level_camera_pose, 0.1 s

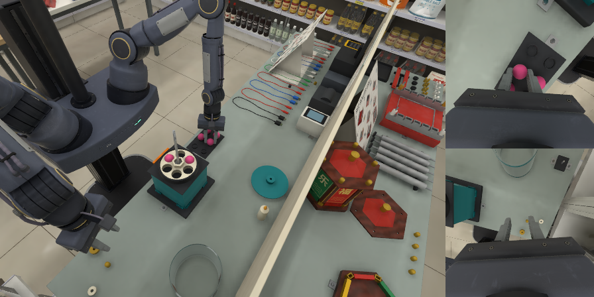R -236 613 178, 20 98 -4, -22 0 -98, 37. L 1 837 674, -1 98 -21, -100 0 9, 30. Base. Camera 865, 5 80 60, 100 -7 0
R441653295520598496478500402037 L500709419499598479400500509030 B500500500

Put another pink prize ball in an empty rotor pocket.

L500703419499598479400500509000
